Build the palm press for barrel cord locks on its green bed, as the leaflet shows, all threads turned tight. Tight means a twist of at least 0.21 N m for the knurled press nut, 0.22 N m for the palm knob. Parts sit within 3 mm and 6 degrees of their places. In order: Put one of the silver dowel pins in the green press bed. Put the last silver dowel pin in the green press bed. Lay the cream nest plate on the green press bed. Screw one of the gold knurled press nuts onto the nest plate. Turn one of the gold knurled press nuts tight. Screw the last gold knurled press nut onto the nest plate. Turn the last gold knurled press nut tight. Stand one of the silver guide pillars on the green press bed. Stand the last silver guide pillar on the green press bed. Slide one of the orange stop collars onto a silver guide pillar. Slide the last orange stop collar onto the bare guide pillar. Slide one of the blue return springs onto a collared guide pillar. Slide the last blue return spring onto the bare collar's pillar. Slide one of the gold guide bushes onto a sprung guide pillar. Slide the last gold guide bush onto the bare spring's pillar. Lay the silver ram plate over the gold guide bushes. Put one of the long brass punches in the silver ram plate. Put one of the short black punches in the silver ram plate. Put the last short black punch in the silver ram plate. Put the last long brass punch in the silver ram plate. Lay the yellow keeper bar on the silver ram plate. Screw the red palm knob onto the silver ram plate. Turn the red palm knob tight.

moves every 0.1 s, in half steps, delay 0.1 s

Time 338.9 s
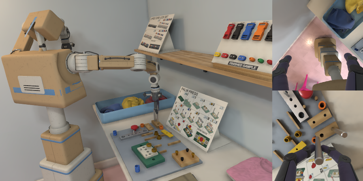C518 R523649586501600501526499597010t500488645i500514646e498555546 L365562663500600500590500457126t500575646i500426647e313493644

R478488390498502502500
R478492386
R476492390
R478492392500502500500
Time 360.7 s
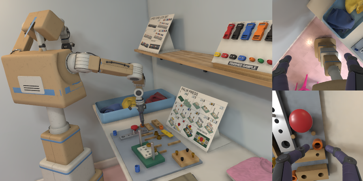C518 R495674599500600500487500599038t500472646i500527646e493570556 L365562663500600500590500457126t500575646i500426647e314493644

R498510498
hold
hold
hold
Rt500505500i500495500
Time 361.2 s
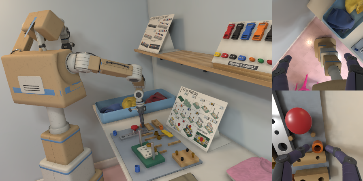C518 R495677599500600500487500599038t500472646i500527646e492572557 L365562663500600500590500457126t500575646i500426647e314493644

hold
Rt500505500
Rt500505500i500495500
Rt500505500i500495500
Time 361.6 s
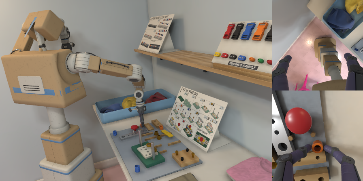C518 R495677599500600500487500599028t500478646i500522646e492572557 L365562663500600500590500457126t500575646i500426647e314493644

Rt500505500i500495500
Rt500502499i500496499
Rt500506498i500491497
Rt500509496i500486494
Rt500510496i500486494
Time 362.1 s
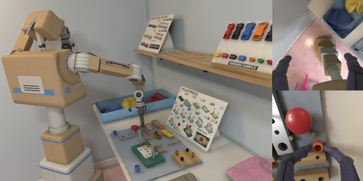C518 R495677599500600500487500599024t500480646i500521647e492572557 L365562663500600500590500457126t500575646i500426647e314493644

R498490498t500511496i500485495
R498476498
R497460494500508500500
R496446486500518500500
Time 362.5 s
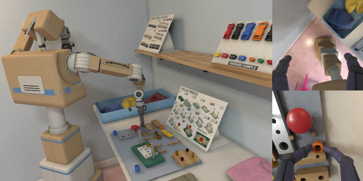C518 R495675599500600500487500599022t500481646i500520646e492571556 L365562663500600500590500457126t500575646i500426647e314493644

R496440464500526500500
R494442432500530500500
R493448410500530500500
R492452400498530502500
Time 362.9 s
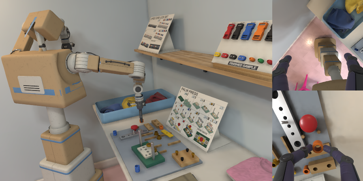C518 R495664592501600500503500600022t500481646i500520646e496565546 L365562663500600500590500457126t500575646i500426647e314493644

R492454400498530502500
R493454398500530502500
R493456398500530500500
R491454398498530500500
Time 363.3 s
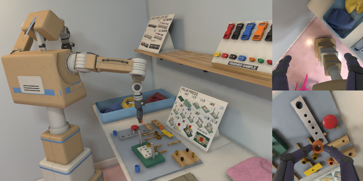C518 R494655571501600500525499597022t500481646i500520646e498557525 L365562663500600500590500457126t500575646i500426647e314493644

R492456402498530502500
R492456402500530502500
R493456398500530502500e456452407
R491462398500530500500e447458412
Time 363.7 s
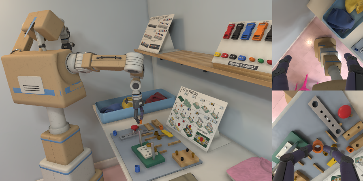C518 R493646550501600500546499589022t500481646i500520646e493546505 L365562663500600500590500457126t500575646i500426647e314493644

R492472406500530500500
R494486422498528502500
R495502444498530502500
R497514472500530500500
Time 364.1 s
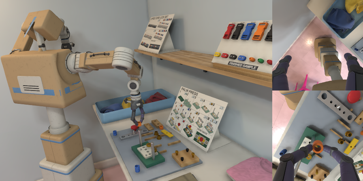C518 R492640531500600500563500577022t500481646i500520646e482538489 L365562663500600500590500457126t500575646i500426647e314493644

R497514492500522500500
R498506498500512500500
hold
hold
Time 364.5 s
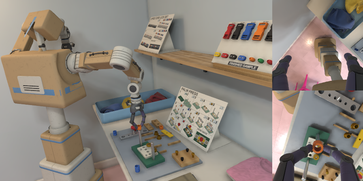C518 R492643528500600500575500566022t500481646i500520646e481537488 L365562663500600500590500457126t500575646i500426647e314493644

hold
R498498500
R498502498
R498506498
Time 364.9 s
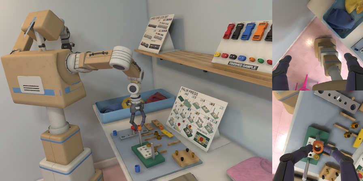C518 R492643528500600500575500566022t500481646i500520646e481537488 L365562663500600500590500457126t500575646i500426647e314493644

R498506498
R498504500
R498504498
R498504498
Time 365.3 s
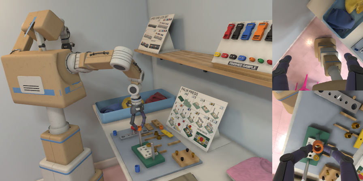C518 R492645528500600500575500566022t500481646i500520646e482538489 L365562663500600500590500457126t500575646i500426647e314493644

R498502498
R498502500
R496502500
hold
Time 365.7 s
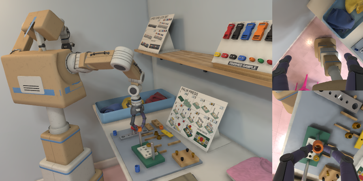C518 R492646528500600500575500566022t500481646i500520646e482538489 L365562663500600500590500457126t500575646i500426647e314493644

R498498498
hold
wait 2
R498514498
R498532498
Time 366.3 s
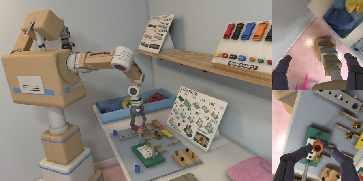C518 R492647528500600500575500566022t500481646i500520646e482538489 L365562663500600500590500457126t500575646i500426647e314493644

R498550500
R496562500
R498566498
R498564498
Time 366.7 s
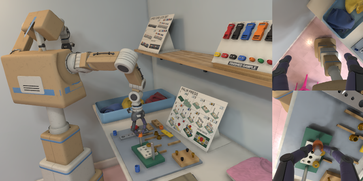C518 R492657528499600500575500566022t500481646i500520646e487543495 L365562663500600500590500457126t500575646i500426647e314493644

R496554499
R496540499
R498526498
R498514498
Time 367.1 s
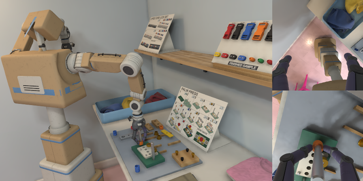C518 R492669528500600500575500566022t500481646i500520646e492549503 L365562663500600500590500457126t500575646i500426647e314493644

hold
R496498500
hold
hold
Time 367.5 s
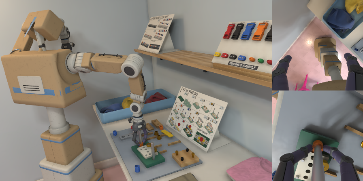C518 R492671527500600500575500566022t500481646i500520646e492550504 L365562663500600500590500457126t500575646i500426647e314493644

Rt500507498i500489497
Rt500502499i500496499
Rt500499500i500501500
Rt500497500i500503500
Rt500495500i500505500
Rt500493500i500507500
Ri500505500
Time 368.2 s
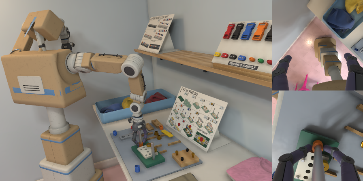C518 R492671528500600500575500566028t500478646i500523647e492550504 L365562663500600500590500457126t500575646i500426647e314493644

Rt500497500
R498496500
R498486500
R498474498
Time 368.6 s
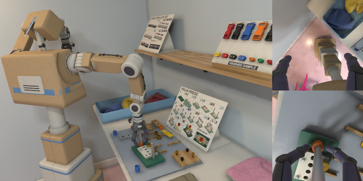C518 R492671528500600500575500566039t500472646i500527647e492550504 L365562663500600500590500457126t500575646i500426647e314493644

R498458498
R498442498
R498430498e472474453
R498420500
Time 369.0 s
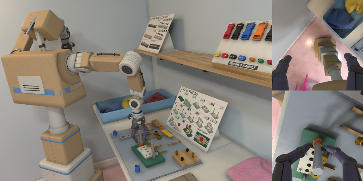C518 R492664528500600500575500566039t500472646i500527647e489545499 L365562663500600500590500457126t500575646i500426647e314493644

R498420498
R498426498498496500500
R501440506498472500500
R508452515500446500500
